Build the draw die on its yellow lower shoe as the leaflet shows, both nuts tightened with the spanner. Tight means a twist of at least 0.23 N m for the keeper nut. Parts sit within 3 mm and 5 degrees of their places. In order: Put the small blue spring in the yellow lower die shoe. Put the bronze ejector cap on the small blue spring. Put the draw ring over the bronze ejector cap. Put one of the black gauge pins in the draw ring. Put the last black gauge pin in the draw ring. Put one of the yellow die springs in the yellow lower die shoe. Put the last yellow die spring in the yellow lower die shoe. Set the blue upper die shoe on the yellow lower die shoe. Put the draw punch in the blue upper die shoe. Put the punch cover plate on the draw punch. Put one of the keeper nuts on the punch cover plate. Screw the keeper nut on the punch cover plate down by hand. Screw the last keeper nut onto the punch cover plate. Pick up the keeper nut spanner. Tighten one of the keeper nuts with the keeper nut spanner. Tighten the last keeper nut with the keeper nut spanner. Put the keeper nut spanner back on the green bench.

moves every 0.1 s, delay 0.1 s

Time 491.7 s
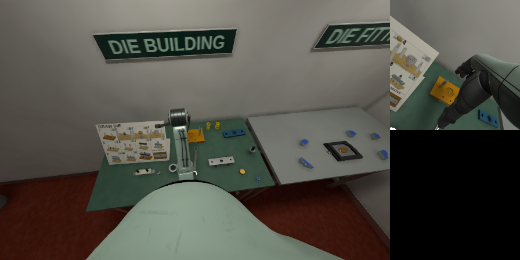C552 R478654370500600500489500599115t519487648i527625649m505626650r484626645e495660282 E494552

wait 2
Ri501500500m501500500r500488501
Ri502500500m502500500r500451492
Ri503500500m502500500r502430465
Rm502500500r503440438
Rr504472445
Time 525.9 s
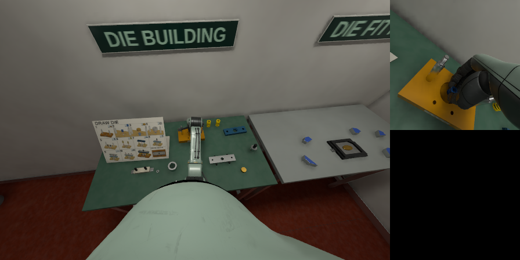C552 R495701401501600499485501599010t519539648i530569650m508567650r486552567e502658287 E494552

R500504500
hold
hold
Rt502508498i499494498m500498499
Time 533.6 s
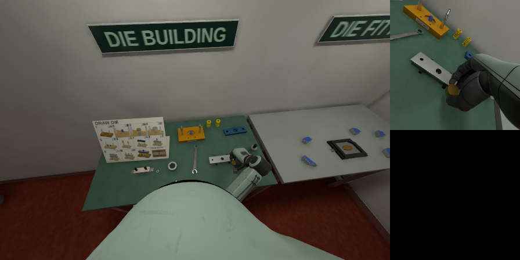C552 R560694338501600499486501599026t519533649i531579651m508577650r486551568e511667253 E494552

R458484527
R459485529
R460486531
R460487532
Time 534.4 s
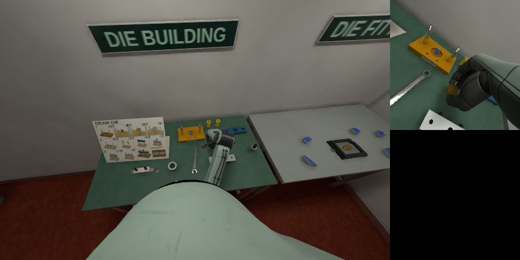C552 R524683366500600499486501599026t520533649i531579651m507577650r486551568e509665267 E494552

R464496538
R465499539
R467504540
R469508540
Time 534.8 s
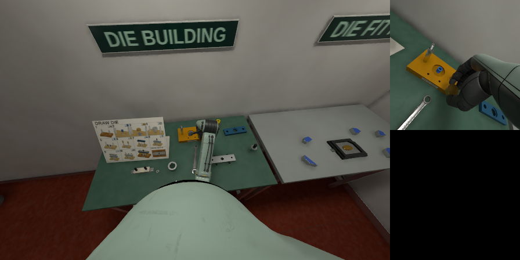C552 R507682383500600499486501599026t520533649i531579651m507577649r486551568e506661279 E494552

R472517538
R477525534
R485527522
R494525511
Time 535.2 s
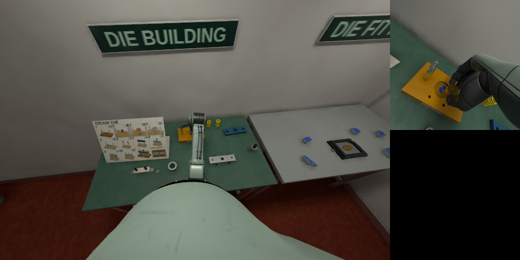C552 R496690398500600498486502599026t520533649i531579651m507577650r486551568e502657288 E494552

R499515503t501519495
hold
hold
hold
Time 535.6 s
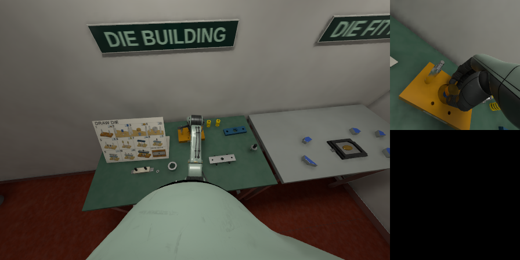C552 R495695400500600499486500599026t519533649i531579651m507577650r486551568e502658288 E494552

hold
hold
R501501500
R500502501501500501500
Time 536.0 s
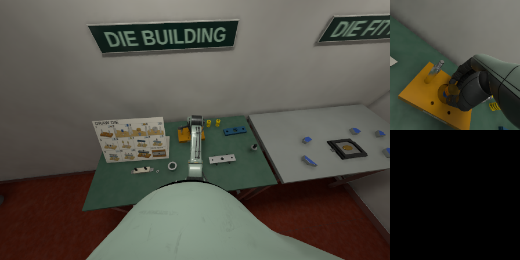C552 R495696400500600500486500599026t519533649i531579651m507577650r486551568e502658287 E494552

R500503501
R500504500
R500504500
R500503500
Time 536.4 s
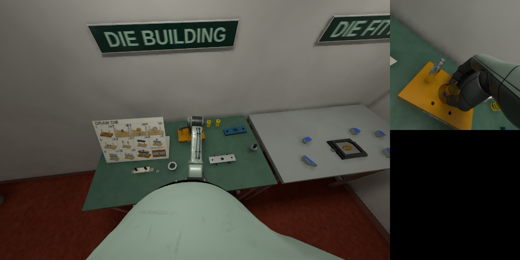C552 R495697400499600500486499599026t519533649i531578651m507577650r486551568e502658287 E494552

R500503500
R500504500
R500503500
hold
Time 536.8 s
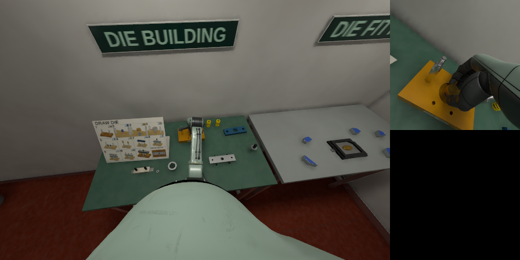C552 R495699401499600500486499599026t519533649i531578651m507577650r486551568e502658287 E494552

hold
R500500499t501515496i499490497m500495498
Rt500505499i500497499m500498499
R500500500t500499500i500501500m500501500
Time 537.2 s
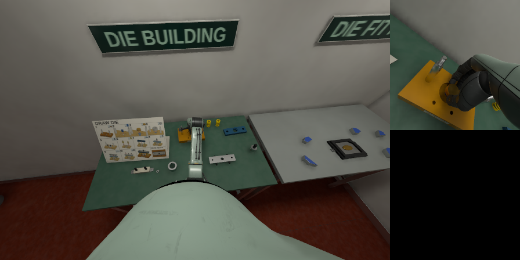C552 R495699400499600501486499599026t519532649i531579651m507577650r486551568e502658286 E494552

hold
Ri499501500m500501500
Rt500499500
Rt500497500i500503500m500503500
Ri500503500
hold
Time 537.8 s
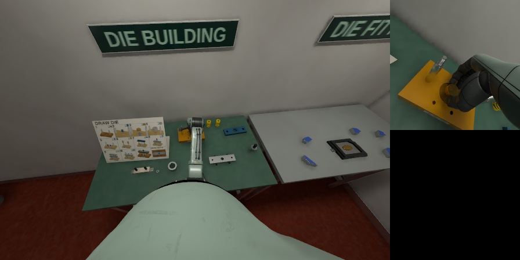C552 R495699401499600501486499599033t519529649i531582651m507580650r486551568e502658286 E494552

Rt500501500r500498505
R500498500i500499499r500497508
R500489500t501502500m501500500r500497508
R500479498500499500500t501500500i500500499m501502500r500499506
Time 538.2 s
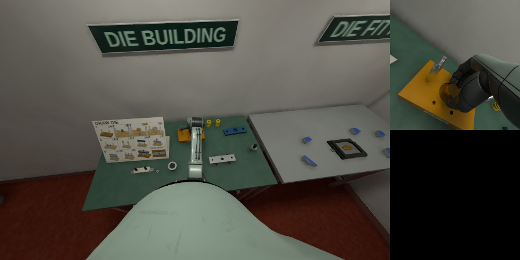C552 R495698400499600501486499599034t519529649i531583650m507582650r486549574e502658287 E494552

R497472487499495500500t500496500i500505500m500505500r500500504
R494470474499491500500t500492500i500508500m500508500
R492475463500488500500t500490500i500510500m500510500r500500502
R489483455500485500500t500489500i500510500m500511500
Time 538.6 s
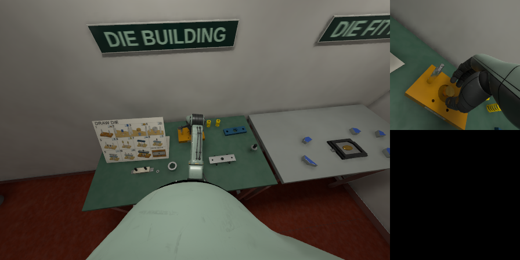C552 R493686393499600501477499597045t519524649i531588650m508588650r486548579e503660282 E494552

R488491453499483500500t500489500i500511500m500511500
R487495455498482500500t500491500i500509500m500509500
R487498458498482500500
R486501460499482500500
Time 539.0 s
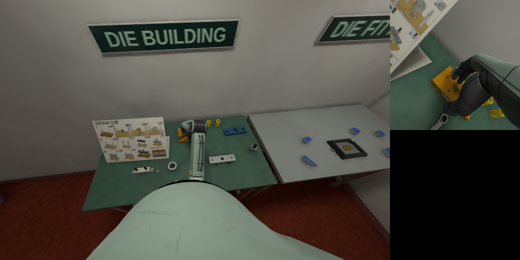C552 R488682375500600501456499590068t519513649i531600650m508600650r486548580e503664273 E494552

R486503462499482500500
R485504464498482500500
R485505466498482501500
R485506468499482501500
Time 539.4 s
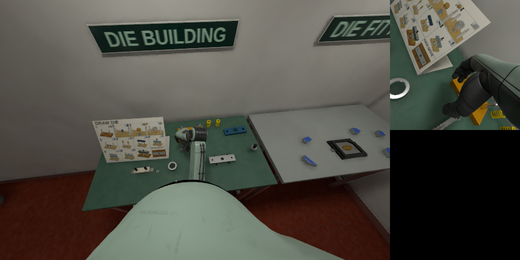C552 R481683356500600501431500572072t519511649i531602650m508602650r486548580e502666261 E494552

R484508470499482500500
R483510472499482500500
R484511475499482500500
R483513477499482500500
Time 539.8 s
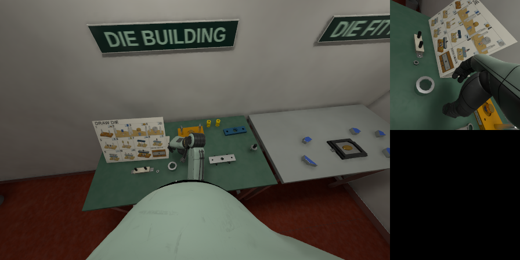C552 R475686345500600501416500554072t519511649i531602650m508602650r486548580e502667256 E494552

R483517480499483501500
R484520483499484501500
R487521488499487500500
R492520494500492500500
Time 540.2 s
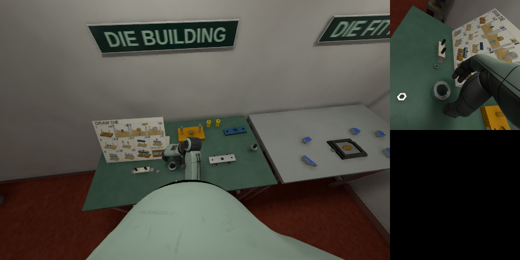C552 R467694335500600500404500527072t519511649i531602650m508602650r486548580e501668251 E494552

R496512497
R499504499500499501500
hold
hold
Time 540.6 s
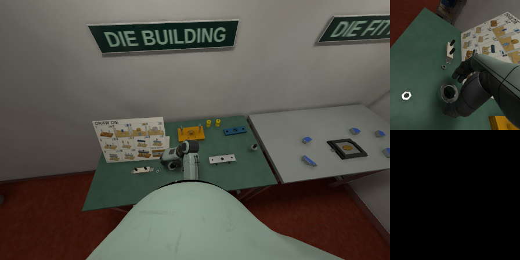C552 R466699334500600500402500522072t519511649i531602650m508602650r486548580e501668250 E494552

R499506500
R499512499
R499514499
R500513499
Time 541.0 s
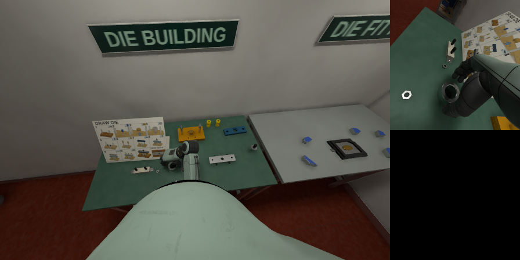C552 R465702334500600500403500522072t519511649i531602650m508602650r486548580e501668249 E494552

R500508499
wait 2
Rt500502500i500498500m500498500
Rt500505500i500495500m500495500
Ri500495500m500495500
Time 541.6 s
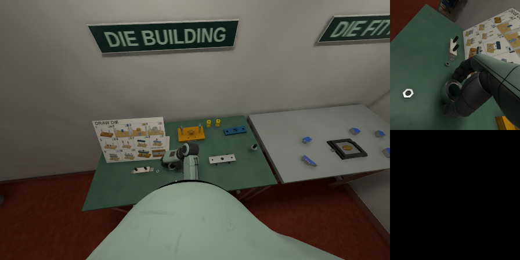C552 R465705333500600500403500522070t519512649i531601650m508601650r486548580e501668248 E494552

Rt500504500i500495500m500495500
Rt500504500i500495500m500495500
Ri500495500m500495500
Rt500504500i500495500m500495500
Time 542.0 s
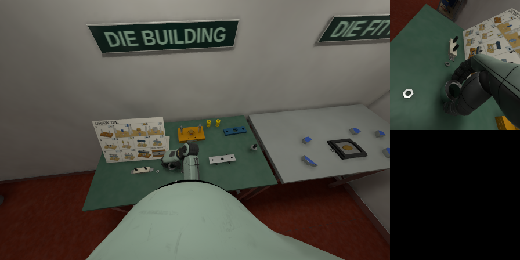C552 R465705333500600500403500522058t519517649i531594650m508594650r486548580e501668248 E494552

Rt500504500i500495500m500495500
Rt500504500i500495500m500499500
Rt500503499i500498500m500498499
Rt501513498i499495499m500493498r500501497
Rt502523496i499490498m500488497r500500496
Rt502525495i499488498m500487497
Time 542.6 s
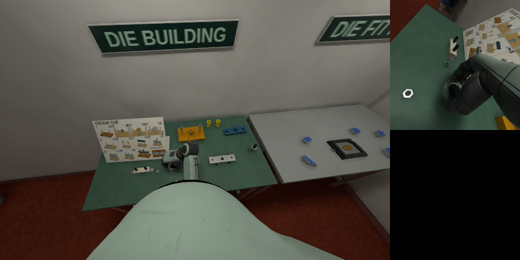C552 R465705333500600500403500522052t520520649i531590650m508591650r486548579e501668248 E494552

Rt502526495i499487498m499486497r500500497
Ri499487498r500500497
Rr500500497
Rr500501497
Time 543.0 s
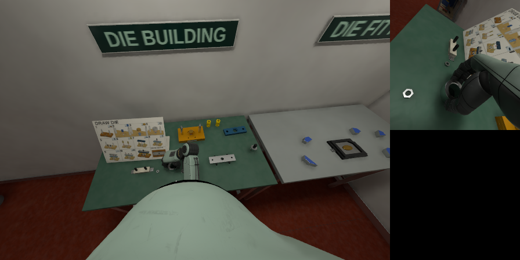C552 R465705333500600500403500522049t520521649i531589650m507590650r486548574e501668248 E494552

R501498501r500501497
R504490502500503500500
R507481505500507500500t501526494m500487496r500501497
R512477510500512500500
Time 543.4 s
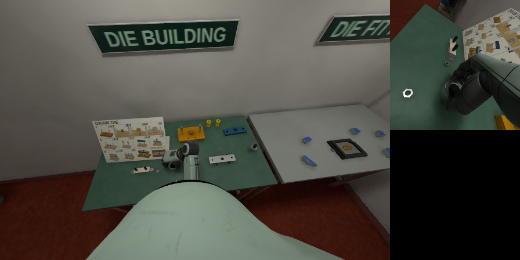C552 R466704334500600500403500524049t520521649i531589650m507590650r486549571e501668248 E494552

R516476516500516500500
R517478520500517500500r500501498
R517481523500518500500
R517483527500518499500
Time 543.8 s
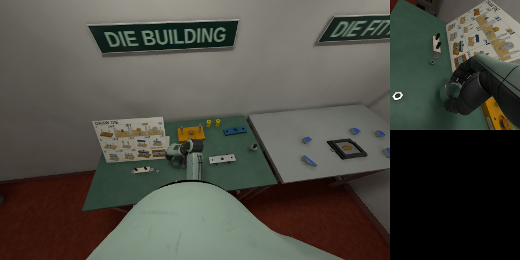C552 R473693342499600500412499548049t519521649i531589650m508590650r486551568e502668253 E494552

R516484529500518499500
R516485531501518500500
R516487532501518500500
R515488534500518499500
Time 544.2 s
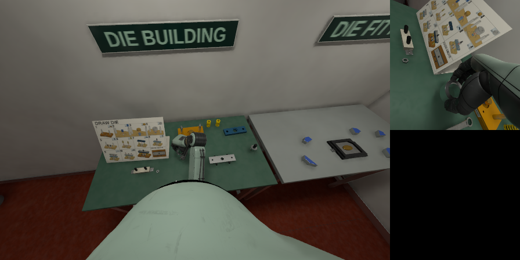C552 R481687355499600500429499571049t519521649i531589650m508590650r486551567e502666261 E494552

R514489536500518499500
R514491540501518500500
R514493542501518500500
R514495544501518499500
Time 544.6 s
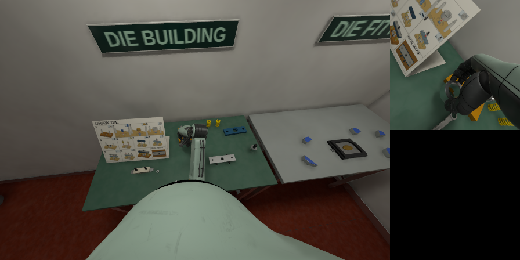C552 R487683372499600499452500588049t519521649i531589650m508590650r486551567e503663273 E494552

R513498546501518499500
R512504547501518499500
R511510546501516499500
R507516533502511499500
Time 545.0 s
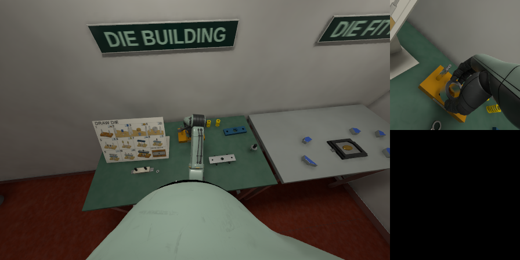C552 R493684392499600499477501597049t519521649i531589650m508590650r486551567e503658287 E494552

R503519518502506499500
R500512506
R499502501
R499499499501500500500
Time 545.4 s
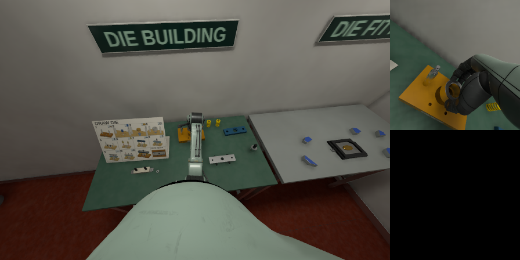C552 R494691400500600500486500599049t519521649i531589650m508590650r486551567e502657288 E494552

hold
hold
R500499500501500499500
R500499500502500499500
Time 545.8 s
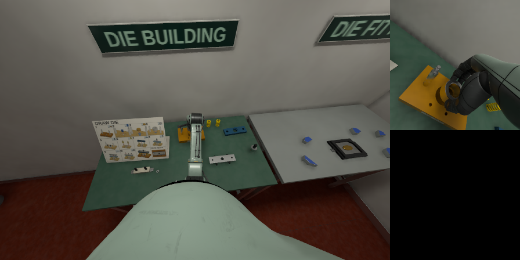C552 R494691400500600500486500599049t519521649i531589650m508590650r486551567e502657288 E494552

R499499499502500499500
R499499499t503526495i498487497m500486496r500501500
R499501500501500499500
R500502500
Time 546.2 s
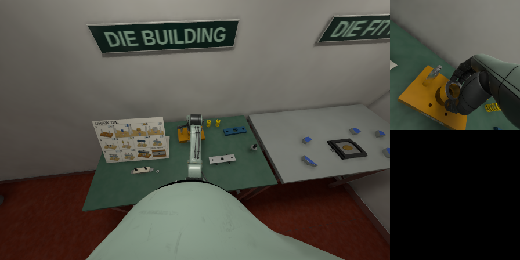C552 R494691400501600503486498599049t520521649i531589650m508590650r486552567e502658287 E494552

R500503499
R500503499
R500504500
R500504500
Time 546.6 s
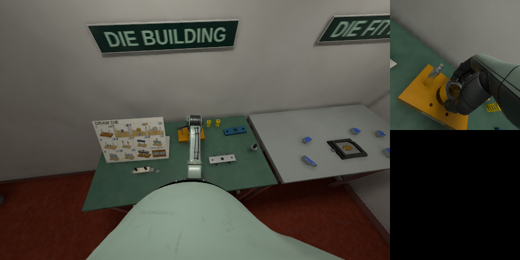C552 R494693400502600503486497599049t520521649i531589650m508590650r486552567e502658286 E494552

R500504499
R500504499
R500504500
R500503500
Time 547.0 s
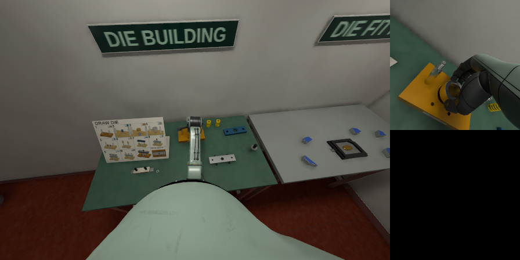C552 R494696400502600503486497599049t520521649i531589650m508590650r486552567e502659285 E494552

R500503500
R500504500
R500504499
R500504499
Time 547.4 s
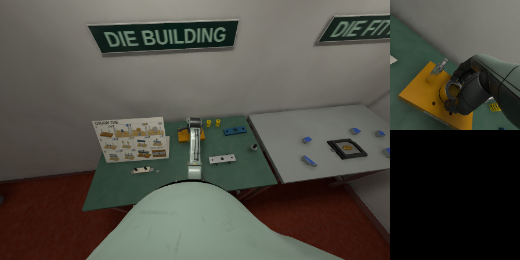C552 R494698400502600503486497599049t520521649i531589650m508590650r486552567e502659285 E494552

R500504500
R500503500t501526494
R500501500
hold
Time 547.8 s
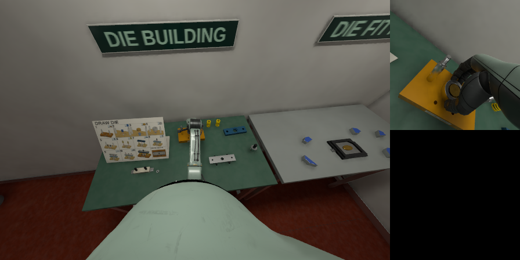C552 R494700400502600503486497599049t520521649i531589650m508590650r486552567e502659285 E494552

hold
R500500500t500513498i499493499m500493498
Rt501500500i500499500m500499500
Rt500499500i500501500m500501500
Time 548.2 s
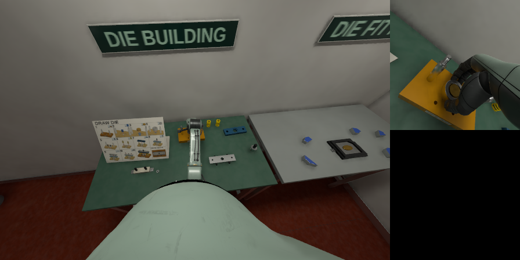C552 R494700400502600503486497599050t519520649i531589650m508590650r486552567e502659285 E494552

Ri500501500
R500500499t500499500i500501500m500501500
Ri500501500m500501500
Rt500497500i500503500m500503500
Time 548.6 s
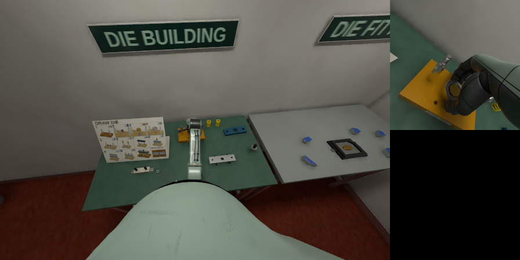C552 R494700400502600503486497599055t520518649i531592650m508593650r486552567e502659285 E494552

Rt500498500
R500494500r500500501
R500483500t500501500r500498505
R499472495t500505500i500496500m500495499r500496513
R497465485t500508500i500493500m500491499r500497511
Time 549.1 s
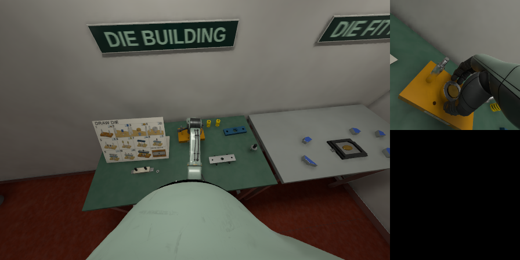C552 R494695400502600503486497599058t520517649i531594650m508595650r486551570e502659285 E494552

R492465473t500510500i500490500m500489500
R487471463t500511500i500489500m500489500
R483480456t500509500i500495500m500495500
R480486453t500503500i500496500m500496500
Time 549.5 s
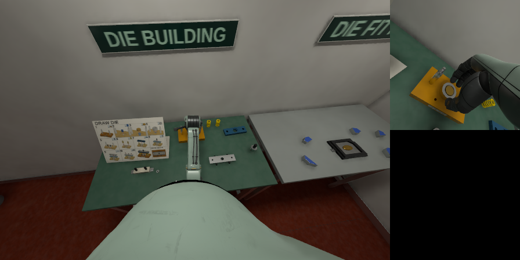C552 R490681387502600504486496599034t520529649i531582650m508582650r486548580e500663276 E494552

R477491453t500503500i500498500
R475494453499500501500t500504499i499496499m500496499r500500499
R473497454t500501500i500499500m500499500r500500501
R470499455t500501500r500500501
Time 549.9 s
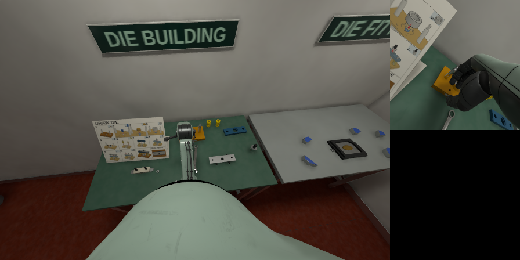C552 R480677366501600505486495599026t520533648i531578650m508578649r486548579e498667260 E494552

R468501457499499500500r500500501
R466503459
R463505461499500501500
R461506464
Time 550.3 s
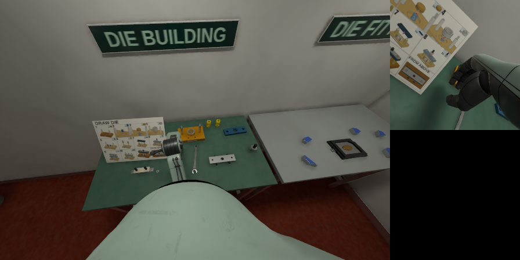C552 R468677350502600505486495599026t520533649i531579650m508579650r486548580e499668250 E494552

R460507467500499501500
R458509469
R455510473
R453512477499500501500
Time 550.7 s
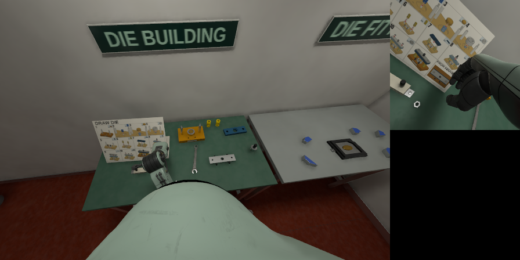C552 R450680335501600506486494599026t520533649i531579650m508579650r486548580e501668243 E494552

R452513482
R451514486
R451515491500499502500
R451516495
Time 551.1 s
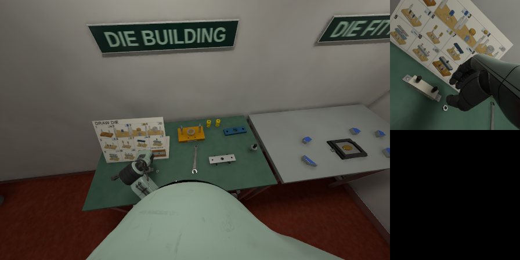C552 R426686326501600506486495599026t520533649i531579650m508579650r486548580e495668247 E494552

R458516499
R469516502500500501500
R482512503
hold
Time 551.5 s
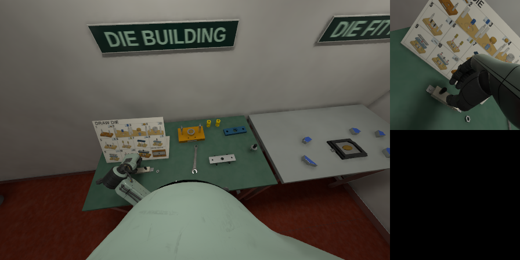C552 R411693325500600506486494599026t520533649i531579650m508579650r486548580e488667251 E494552

R500500500
hold
hold
R499506501
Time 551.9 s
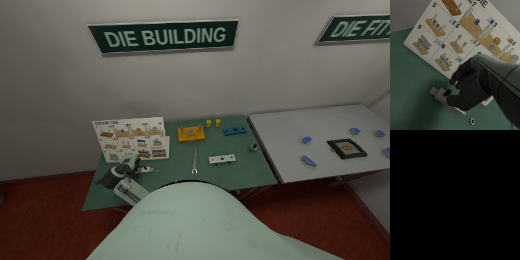C552 R408694326499600506486494599026t520533649i531579650m508579650r486548580e487667251 E494552

R498511501
R499513501
R500512500
R501507500
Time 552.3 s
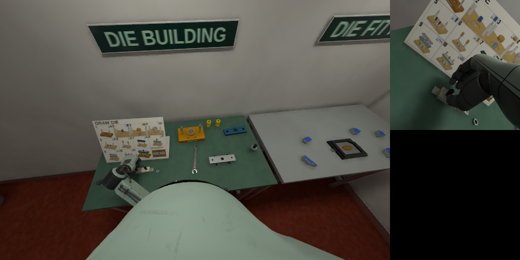C552 R408698326499600506486494599026t520533649i531579650m508579650r486548580e488667251 E494552

hold
hold
Rt500502500i500498500m500498500
Rt500505500i500495500m500495500
Ri500495500m500495500
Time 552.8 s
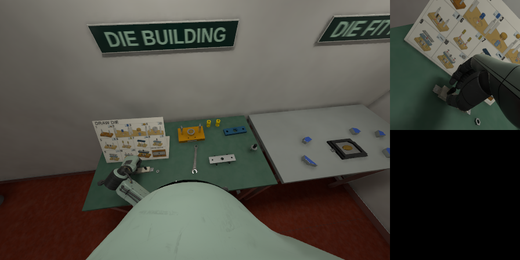C552 R408700326499600506486494599024t520534649i531578650m508578650r486548580e489667251 E494552

Rt500505500i500495500m500495500
Rt500504500i500495500m500495500
Rt499504500i500494500m500495500
Rt499504500i500494500m500495500
